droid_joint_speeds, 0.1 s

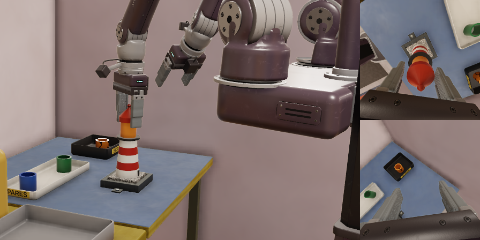R joints -8 4 54 100 57 -24 151, 490 -207 257, 59 -26 -76, -41 -91 0, 78. L joints -24 42 28 72 0 38 -88, 483 0 174, 1 0 -100, 92 -38 0, 63. Torso joints 846. Base. Camera -335 1033 467, 53 -82 -21, -84 -55 5

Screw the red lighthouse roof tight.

[0.00, 0.00, 0.00, 0.00, 0.00, 0.00, 0.00, 0.17, 0.00, 0.00, -0.01, 0.00, -0.01, 0.01, 2.06, 0.32, 0.000, 0.000, 0.000, 0.00]
